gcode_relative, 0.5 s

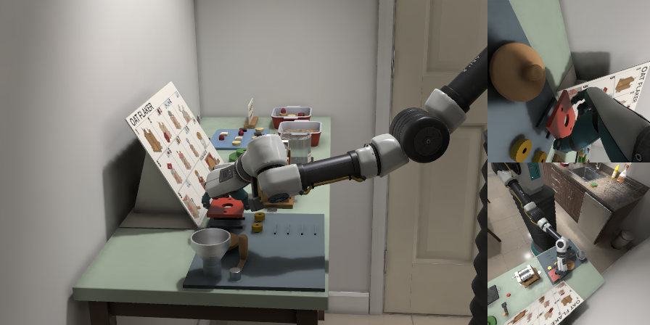R 621 -355 57, -15 -62 -77, 97 -23 0, 51, tips 16 2 125, 16 90 126, 7 45 63, -10 42 56, -22 42 51. Base. Camera 728 986 609, -10 -94 -32, -99 12 -4

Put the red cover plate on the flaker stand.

G91 G1 X-23.1 Y-36.7 Z94.3 A0.3 B-0.1 C-3.1 S35.6
